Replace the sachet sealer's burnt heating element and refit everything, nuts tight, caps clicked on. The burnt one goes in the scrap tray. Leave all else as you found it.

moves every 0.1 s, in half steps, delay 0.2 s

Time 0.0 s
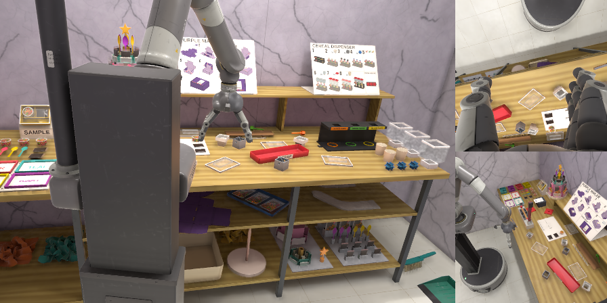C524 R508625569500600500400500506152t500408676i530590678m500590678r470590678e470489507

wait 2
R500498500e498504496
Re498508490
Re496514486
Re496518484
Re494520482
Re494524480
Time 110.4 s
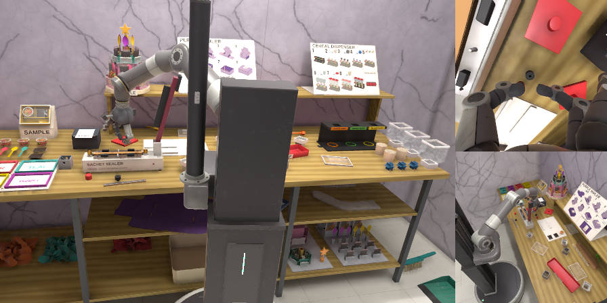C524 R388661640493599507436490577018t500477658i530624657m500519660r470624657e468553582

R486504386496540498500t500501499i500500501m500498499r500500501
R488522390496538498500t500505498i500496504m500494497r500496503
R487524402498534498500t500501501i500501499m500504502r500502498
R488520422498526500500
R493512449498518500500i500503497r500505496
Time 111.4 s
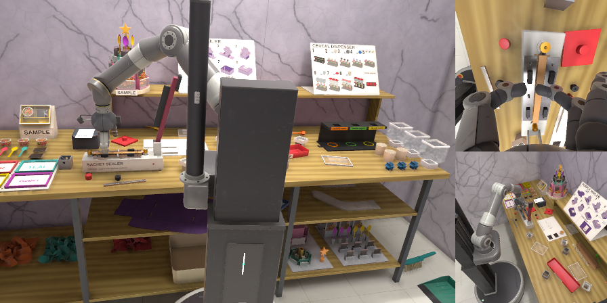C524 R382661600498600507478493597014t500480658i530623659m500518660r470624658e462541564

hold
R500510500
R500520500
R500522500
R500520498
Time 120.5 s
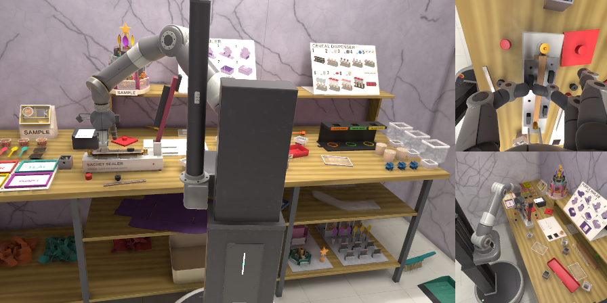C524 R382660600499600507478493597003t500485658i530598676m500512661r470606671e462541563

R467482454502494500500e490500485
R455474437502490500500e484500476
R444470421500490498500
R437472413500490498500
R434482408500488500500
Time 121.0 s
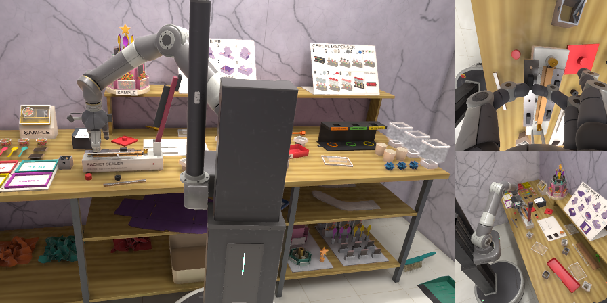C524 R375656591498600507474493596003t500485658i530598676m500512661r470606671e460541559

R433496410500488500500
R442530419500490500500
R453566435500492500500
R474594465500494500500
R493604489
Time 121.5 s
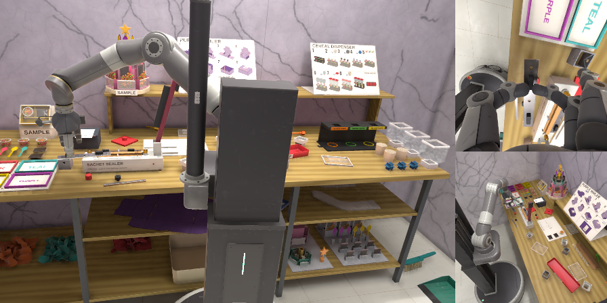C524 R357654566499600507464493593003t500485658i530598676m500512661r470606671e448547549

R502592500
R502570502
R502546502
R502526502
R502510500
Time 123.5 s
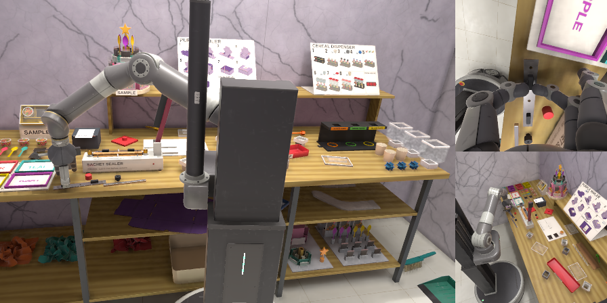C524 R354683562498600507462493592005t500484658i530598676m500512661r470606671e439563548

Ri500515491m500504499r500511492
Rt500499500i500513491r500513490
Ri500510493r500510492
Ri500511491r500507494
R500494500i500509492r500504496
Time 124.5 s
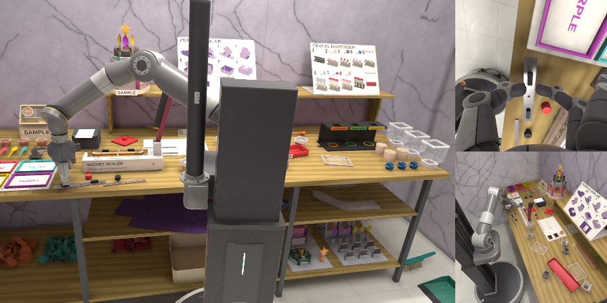C524 R354678562498600507462493592016t500479658i530625657m500518660r470625657e440560548

R545456587500510500500i500504496
R550458598500510500500
R548458596498510500500e543472547
R548460596498510500500
R552460598500510500500
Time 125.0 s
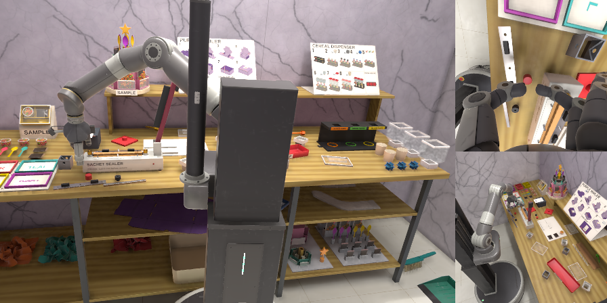C524 R365663585498600507469493595016t500479658i530622659m500518660r470625657e452549558

R550460598500510500500
R545474589500508500500
R536502572500506500500
R525522549500506500500
R510528521
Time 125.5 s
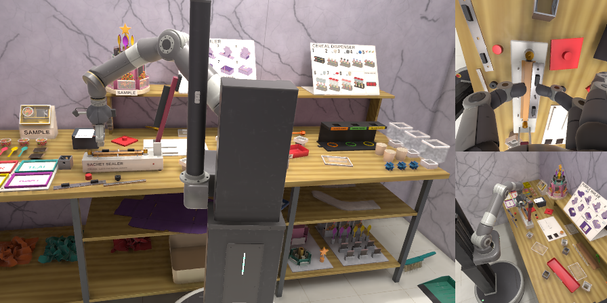C524 R377656608498600507477493597016t500479658i530622660m500518660r470625657e460545566

R502522502
R500510498
hold
hold
hold
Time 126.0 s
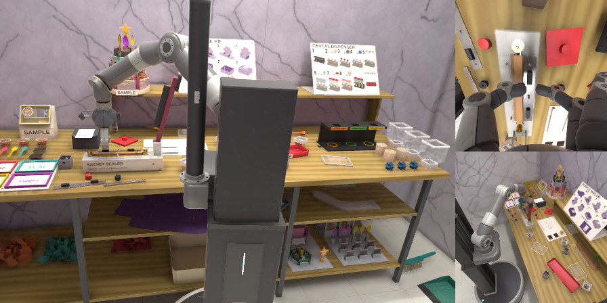C524 R379661612498600507479493597016t500479658i530622660m500518660r470625657e460548569

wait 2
R498508498
R498518498
R500522498
R502520500
R502512500
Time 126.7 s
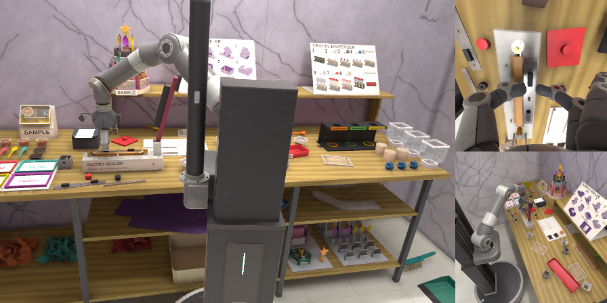C524 R379664612498600507479493597016t500479658i530622660m500518660r470625657e459549570

hold
R500500500
hold
Rt500504500i500503497m500496500
Rt500505500m500495500
R502500500t500505500i500503497m500495500
Rt500504500m500495500
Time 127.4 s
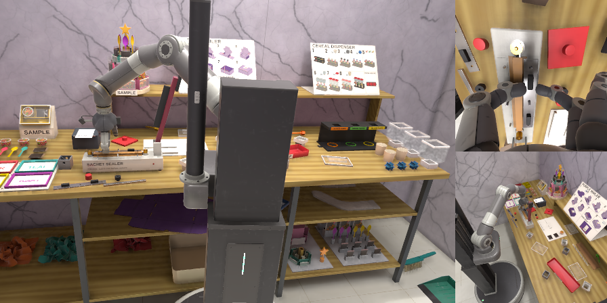C524 R379666612498600507479493597014t500480658i530622660m500518660r470625657e459550570

Rt500504500m500495500
Rm500495500
Rt500501499m500497498r500499501
R502500502t500504496i500501499m500492494r500496504
Rt500507495i500496503m500487491r500493506
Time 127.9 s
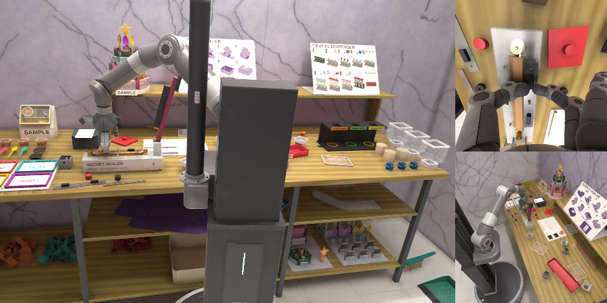C524 R379666612498600507479493597004t500485659i530621660m500512661r470625657e459550570

Rt500508495i500493505m500486491r500491507
R500500500t500509495i500493505m500485491r500491507
Ri500496503r500494504
Rr500497502
Ri500501499
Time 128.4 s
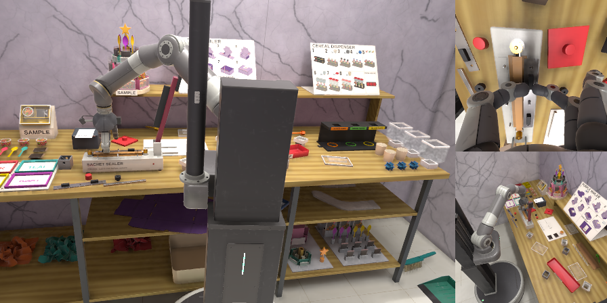C524 R379666612498600507479493597004t500485658i530609669m500512660r470612668e459550570

hold
hold
R500496500
R500494500
R500490500
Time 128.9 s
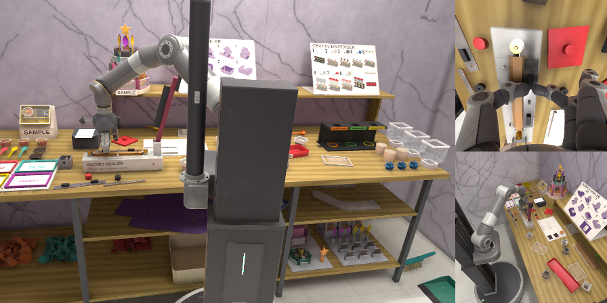C524 R379666612498600507479493597004t500485658i530604673m500512661r470605672e459550570

R500486500
R500482500
R500482500
R500482500
R500482500
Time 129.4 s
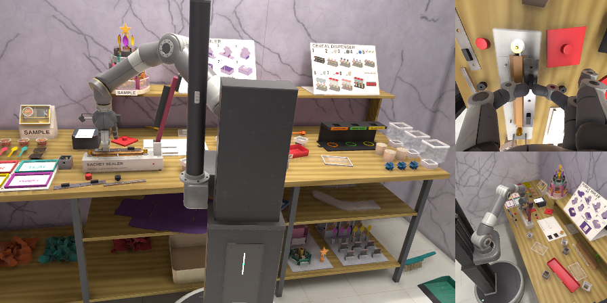C524 R379663612498600507479493597003t500485658i530603673m500511660r470605672e460548569

R500488500
hold
hold
hold
hold
R501494488
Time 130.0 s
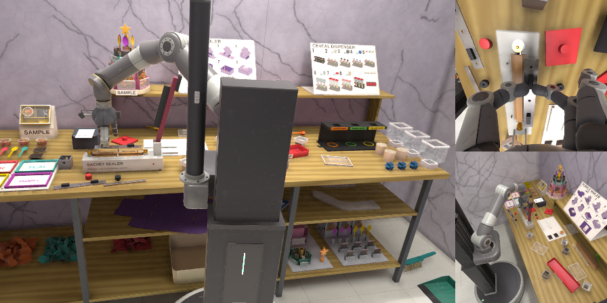C524 R379660612498600507479493597003t500485658i530603673m500511660r470605672e460547569

R499488472
R498476447
R498468425500500498500
R502460406
R509458396498506500500
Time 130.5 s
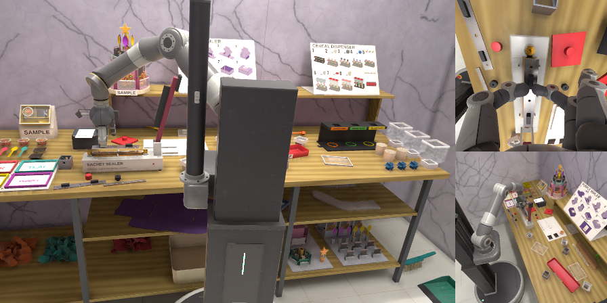C524 R379656604498600507479493597003t500485658i530603673m500511660r470605672e461543566

R531458403498520500500
R555464416498534500500
R585476443496548502500
R608490471496560504500
R617502495496568502500
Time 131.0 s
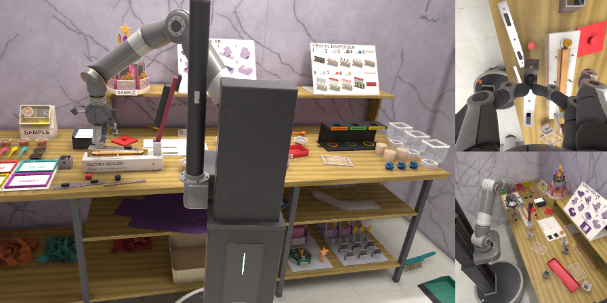C524 R391645577499600506504494600003t500485659i530603673m500511660r470605672e472525548

R616510505496570502500
R613516512496570502500
R614520520496568500500
R612524524494568499500
R612526528496568500500
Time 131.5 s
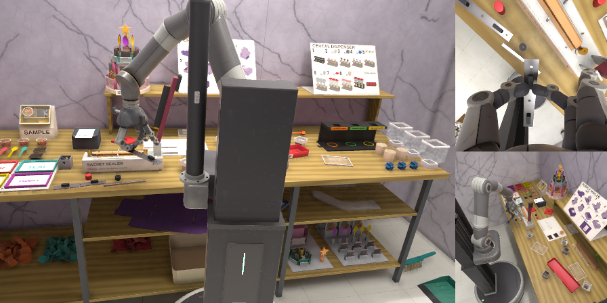C524 R420648578498600504560498580003t500485659i530603673m500511660r470605672e486515542

R610526528496566500500
R610528526496568500500
R610528528498568498500
R610528528498566498500
R610526528498566498500
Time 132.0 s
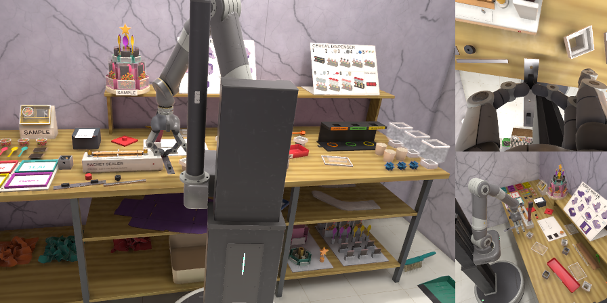C524 R454657586499600500598501519003t500484659i530603673m500511660r470605672e498511541

R612528528496568498500
R612528528496568498500
R610528528498566496500
R610528528498566496500
R610528526498566496500e516512540
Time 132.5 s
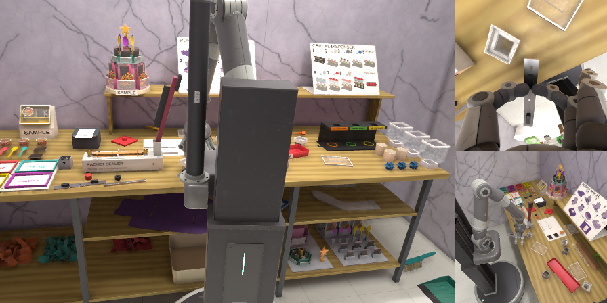C524 R482664593499600498592500461003t500484659i530603673m500511660r470605672e502511545

R610528528498566496500
R610526526498568496500
R608526526499566494500
R600530525499560494500
R570538520498542496500
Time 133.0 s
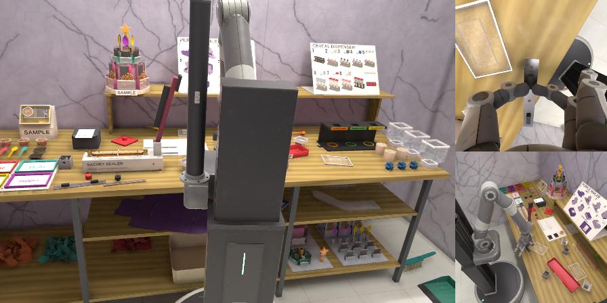C524 R513672600500600496548496412003t500484659i530603673m500511660r470605672e507514556

R537544510498524498500
R512536503
R502524498
R500512498
hold
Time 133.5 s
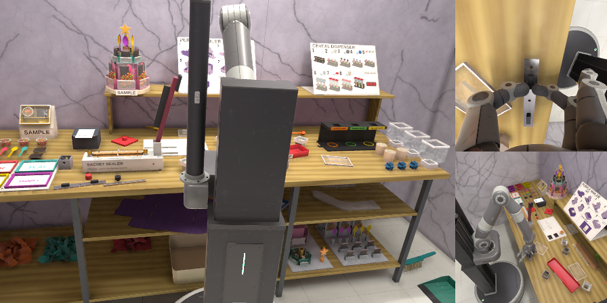C524 R526682604501600494521494403003t500484659i530603673m500511660r470605672e509522571

hold
hold
hold
Rt500505497i500502499m500493496r500501499
Rt500501500i500501500m500499500r500501500
Rt500498500m500501500
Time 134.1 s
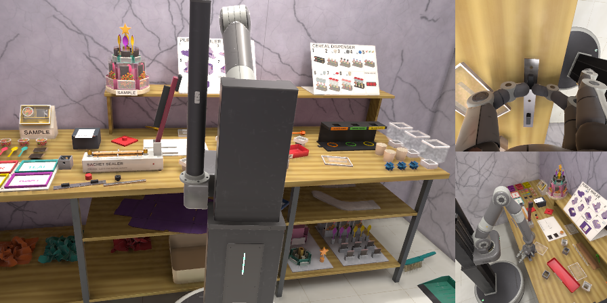C524 R526683604501600494522494403003t500484659i530603673m500511660r470605672e509523572

Rt500497500m500503500r500502499
Rt500495500i500499501m500505500
Rt500494500i500509494m500508500r500509494
Ri500513491r500510493
Rt500498499i500514490
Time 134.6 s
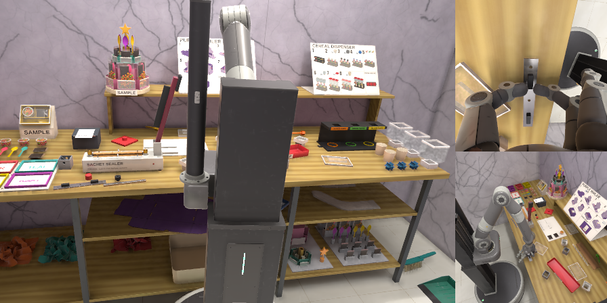C524 R526683604501600494522494403011t500481659i530604673m500515661r470606671e509523572

Ri500512490r500506495
Rr500506495
R500494500i500505496
R498482500i500503497
R496468500i500505496r500505496
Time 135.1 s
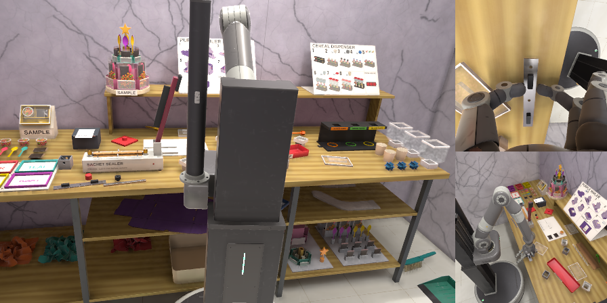C524 R526682604501600494522494403018t500478658i530618663m500520661r470616664e509523572

R492456499i500505496r500505496
R468456495500494500500r500505496
R431462488500486500500i500504496r500504496
R403470485500482498500i500502498r500503497
R391474482500480498500e469486452
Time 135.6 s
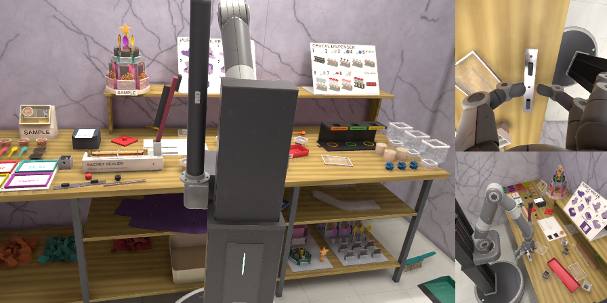C524 R520672603501600494525494403019t500478658i530623658m500520661r470622659e507517563

R387474482498478498500e475488457
R387474482498478500500
R387476482500478500500
R387476482500478500500
R385474481498478500500
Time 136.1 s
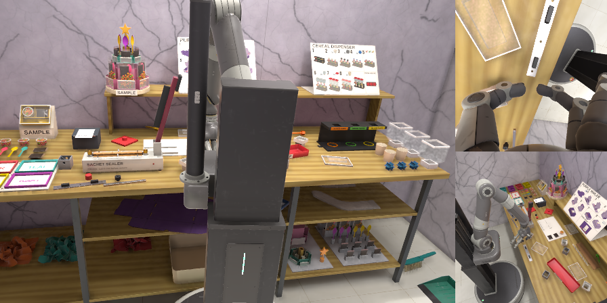C524 R490665598504600495544493411019t500478658i530625657m500520661r470624657e499513549

R387474482498480500500
R387476482500480500500
R387476482498478500500
R387474482498478500500
R387474482498478500500
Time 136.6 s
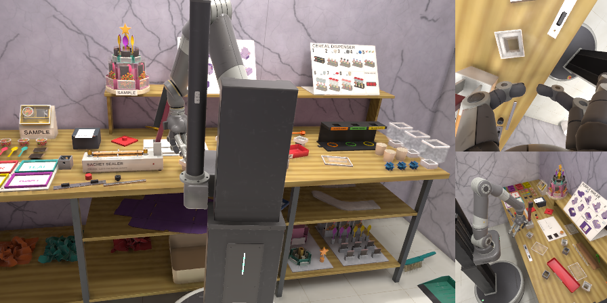C524 R458658593507600496562492422019t500478658i530625657m500520661r470624657e490514542

R390476480498478500500
R389476482498478500500
R387478484498478500500
R387480488498480500500
R386486494500478500500
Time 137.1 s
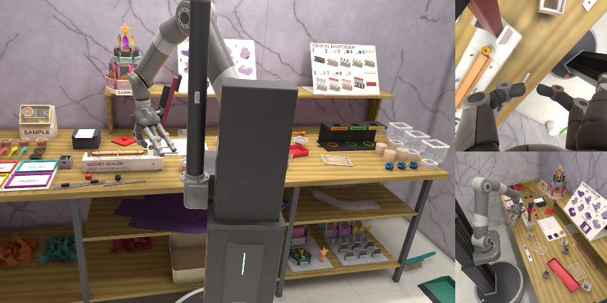C524 R426651588510599495577490437019t500478658i530625657m500520661r470624657e479518540

R385496504500478502500
R386510516498478502500
R390522530498478500500
R397530537498478500500
R405532542498480500500
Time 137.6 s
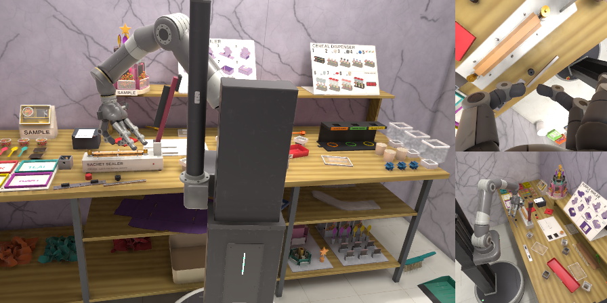C524 R394649588512599496588488455019t500478658i530625657m500520661r470624657e461531544

R415532545498482502500
R427532538500484502500
R438528533500486502500
R453518525500490502500
R470512519500494502500
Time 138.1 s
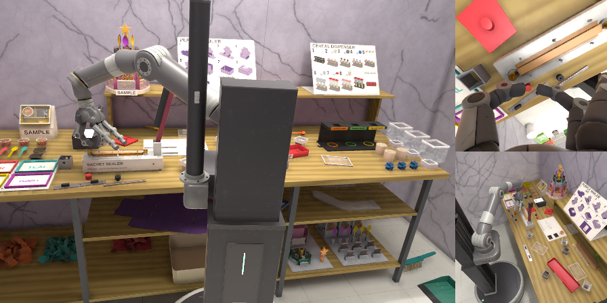C524 R370658599514599496595485472019t500478658i530625657m500520661r470624657e443558554

R485506508
hold
hold
hold
R500500500500498500500
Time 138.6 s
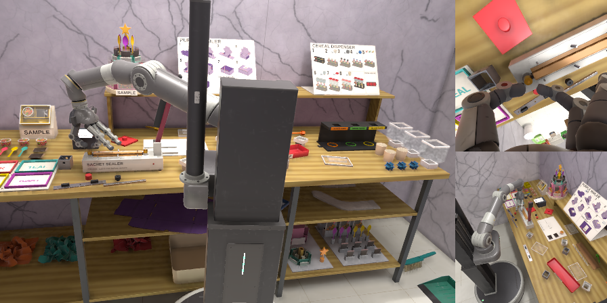C524 R364660602514599496596486475019t500478658i530625657m500520661r470624657e439571557

hold
hold
R498508502
R498518504
R500524502
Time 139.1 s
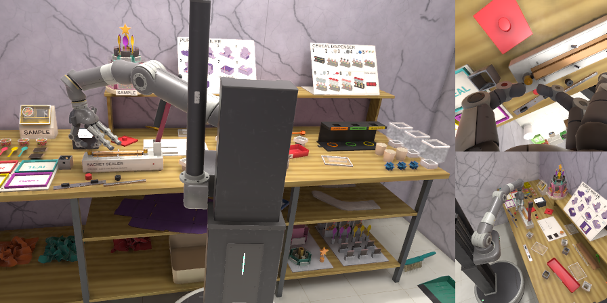C524 R364661602514599496596486476019t500478658i530625657m500520661r470624657e439571557

R500520500
R500510500
hold
hold
hold
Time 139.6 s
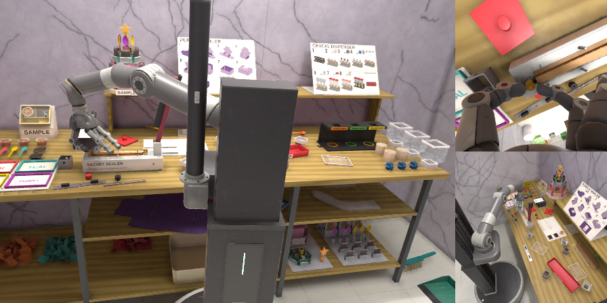C524 R364665602514599496596485476019t500478658i530625657m500520661r470624657e438575558

R500500500500498502500t500505500m500494499
R500500500500496500500
R502500500500494500500m500495500
R500500500500488500500t500504500m500495500
R502500500500470500500t500502498i500499501m500494497r500499501
R502500500500452500500t500509494i500494505m500483489r500494505
